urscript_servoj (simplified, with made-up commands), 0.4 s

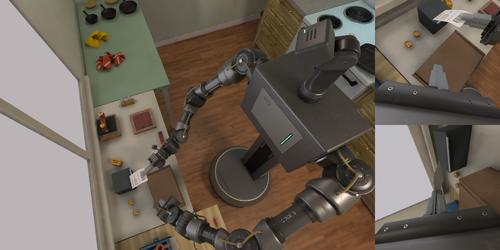R joints 30 24 -64 72 22 -12 -39, 690 -159 149, 92 31 -23, -25 2 -97, 0. L joints 77 12 -119 64 -18 5 -93, 659 20 151, 29 -54 -79, -88 -47 0, 0. Torso joints 918. Base. Camera 533 172 1220, -15 -42 -90, -90 42 -4
right: servoj([0.5304, 0.4214, -1.1117, 1.2587, 0.3808, -0.2145, -0.6858])
right: rq_move(254)
left: servoj([1.3484, 0.2058, -2.0824, 1.1121, -0.3168, 0.0953, -1.6305])
left: rq_move(255)
set_torso([0.918])
set_base([0.000, 0.000, 0.0000])

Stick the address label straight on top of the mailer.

right: servoj([0.4183, 0.3710, -1.1718, 1.4436, 0.5554, -0.2915, -0.8753])
left: servoj([1.3486, 0.2059, -2.0823, 1.1133, -0.3171, 0.0942, -1.6302])
left: rq_move(254)
set_base([0.000, 0.000, 0.0002])
